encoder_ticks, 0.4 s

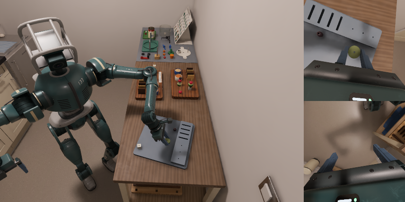R joints 145 87 -122 115 103 -109 29, 333 -417 233, 0 0 -100, 0 100 0, 110. L joints 93 40 -102 90 -119 79 91, 592 267 89, 41 30 -86, 59 -80 0, 36. Torso joints 390. Base. Camera 976 -233 1011, -51 50 -70, 70 72 0
3694,3036,663,3354,3215,802,2381,110,3101,2506,887,3069,696,2945,3089,36,390,0,0,2048

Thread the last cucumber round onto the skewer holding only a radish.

3697,3035,661,3353,3215,802,2382,110,3153,2703,866,3237,695,2957,3065,33,389,0,0,2048
